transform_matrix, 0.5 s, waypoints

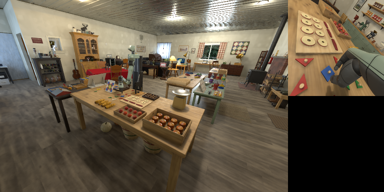R 609 240 74, 0 -1 -100, 72 69 -1, 10, tips 20 36 149, 21 77 150, 8 52 89, -13 48 79. Base. Camera 1854 1596 756, -76 -53 -38, -59 81 3
matrix: -0.694 0.720 -0.003 0.609 0.720 0.694 -0.014 0.240 -0.008 -0.012 -1.000 0.074; gripper: 0.010; thumb: 0.020 0.036 0.149; index: 0.021 0.077 0.150; middle: 0.008 0.052 0.089; ring: -0.013 0.048 0.079
base: 0.000 0.000 0.000

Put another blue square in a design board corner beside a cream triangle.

matrix: -0.711 0.703 0.005 0.619 0.703 0.711 -0.005 0.255 -0.007 0.000 -1.000 0.052; thumb: 0.020 0.035 0.149; index: 0.020 0.077 0.150; ring: -0.013 0.048 0.080
